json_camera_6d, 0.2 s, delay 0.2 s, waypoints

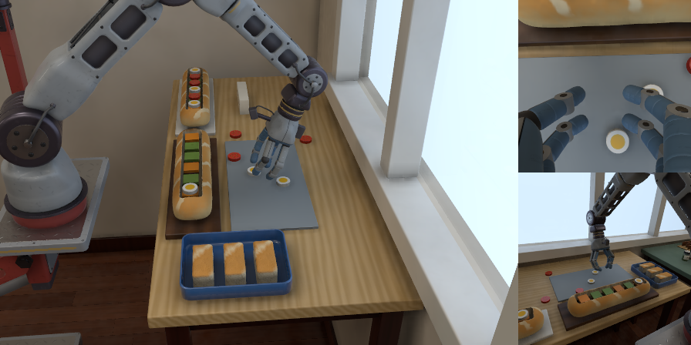R 8 -16 1342, -40 80 44, -9 -51 85, 40, tips 18 -28 146, 18 28 147, -18 28 147, -18 -28 146. Base. Camera 779, 0 -84 -54
{"arm": {"position": [0.008, -0.016, 1.342], "rotation": [-0.910, -0.304, -0.283, -0.095, -0.511, 0.854], "gripper": 0.040, "thumb": [0.018, -0.028, 0.146], "index": [0.018, 0.028, 0.147], "middle": [-0.018, 0.028, 0.147], "ring": [-0.018, -0.028, 0.146]}, "base": [0.000, 0.000, 0.000]}

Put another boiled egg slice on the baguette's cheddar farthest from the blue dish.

{"arm": {"position": [0.043, -0.006, 1.371], "rotation": [-0.912, -0.297, -0.284, -0.087, -0.534, 0.841], "gripper": 0.039, "thumb": [0.018, -0.027, 0.147], "index": [0.018, 0.028, 0.147], "middle": [-0.018, 0.028, 0.147], "ring": [-0.018, -0.028, 0.146]}, "base": [0.000, -0.001, 0.000]}
